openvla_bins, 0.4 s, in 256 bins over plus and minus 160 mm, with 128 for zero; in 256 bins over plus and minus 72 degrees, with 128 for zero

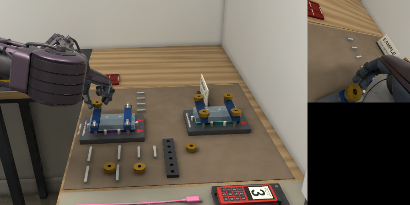R -153 -1 989, 2 88 47, 80 -30 52, 31, tips 11 17 104, 20 61 105, 5 60 105, -8 35 48, -18 35 43. Base. Camera 537, -2 -88 -48

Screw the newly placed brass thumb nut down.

131 126 131 128 128 128 112 129 129 128 128 128 128 128 128 128 128 127 132 128 127 130 128 128 128
